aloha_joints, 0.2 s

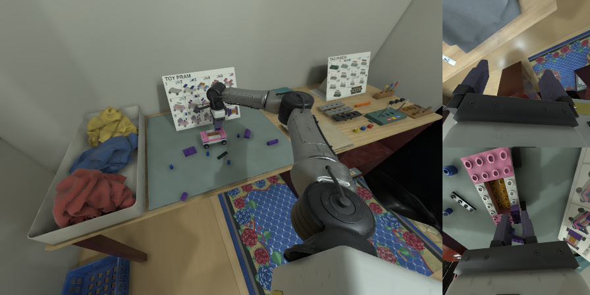R joints 87 84 -90 82 -90 86 -41, 435 -648 106, 0 0 -100, 63 -78 0, 20. L joints 2 115 11 116 118 -90 28, 366 446 307, 0 0 -100, 0 -100 0, 94. Torso joints 224. Head -69 47. Camera 189 -74 593, 25 -63 -73, -93 -36 0
[0.039, 2.002, 0.185, 2.020, 2.054, -1.574, 0.482, 1.00, 1.517, 1.463, -1.575, 1.424, -1.569, 1.509, -0.720, 0.22, 0.224, -1.198, 0.821]

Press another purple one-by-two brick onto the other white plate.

[0.040, 2.001, 0.184, 2.019, 2.054, -1.576, 0.481, 1.00, 1.522, 1.466, -1.563, 1.481, -1.575, 1.532, -0.582, 0.29, 0.223, -1.198, 0.821]
